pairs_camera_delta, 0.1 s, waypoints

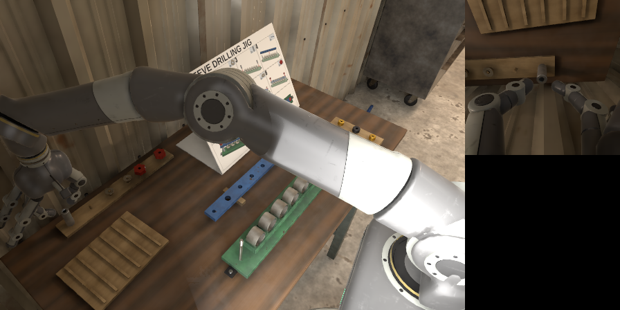R -413 118 883, -7 65 76, -71 50 -49, 30, tips 0 -27 176, 30 124 157, 0 25 178, -30 124 157. Base. Camera 816, 2 -70 -72

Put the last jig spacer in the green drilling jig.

position x=+0 y=+4 z=+4 rotation rx=-0.2 ry=+0.1 rz=+0.0 grip=-1 thumb thumb_x=+0 thumb_y=+0 thumb_z=+0 index index_x=+0 index_y=+0 index_z=+0 middle middle_x=+0 middle_y=+0 middle_z=+0 ring ring_x=+0 ring_y=-1 ring_z=+1 | base forward=+0 left=+0 turn_left=+0.0
